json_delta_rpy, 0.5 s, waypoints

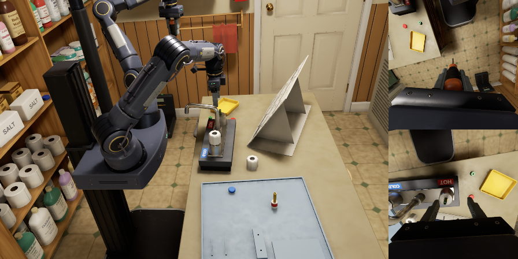R 399 171 170, 1 0 -100, 6 100 0, 68. L 189 490 381, 0 -1 -100, -94 34 -1, 29. Base. Camera 488 -1055 867, -13 81 -57, 99 10 -10

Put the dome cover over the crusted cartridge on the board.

{"right": {"position": {"x": 13.2, "y": -26.7, "z": -9.5}, "rotation": {"roll": -0.1, "pitch": 0.1, "yaw": 0.0}}, "left": {"position": {"x": 0.2, "y": 0.3, "z": 0.5}, "grip": 0.00}, "base": {"forward": 0.3, "left": -0.7, "turn_left": 0.0}}
